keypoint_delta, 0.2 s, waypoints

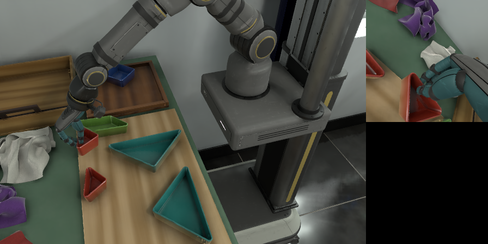R -281 619 582, 15 99 4, -95 16 -27, 0, tips 13 34 105, 19 46 105, 4 45 105. Base. Camera 1486, 0 69 73, 100 0 0

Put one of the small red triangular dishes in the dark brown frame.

R501490530502499501494501499t502517493i499492497m500492496 B500500500
